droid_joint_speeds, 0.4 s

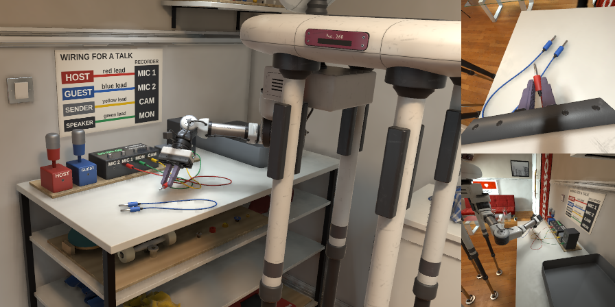R joints 66 73 -92 109 -64 78 -72, 638 70 63, -27 65 -71, 93 37 -1, 14. Torso joints 635. Base. Camera -467 974 600, 65 -71 -29, -73 -69 5

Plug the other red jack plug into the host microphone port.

[-0.29, 0.09, -0.11, 0.23, -0.68, -0.95, 1.43, 1.00, 0.000, 0.000, 0.000, 0.000]
